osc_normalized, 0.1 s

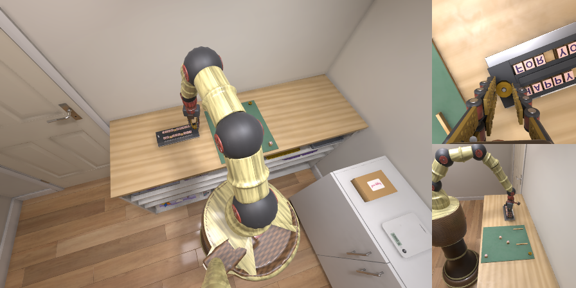R 631 -152 62, -1 0 -100, 65 76 -1, 26. Base. Camera 32 149 1015, 38 -30 -88, -62 -79 0

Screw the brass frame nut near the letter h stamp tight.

[0.003, 0.002, -0.004, 0.001, 0.001, -0.055, 0.66, 0.000, 0.000, 0.000]
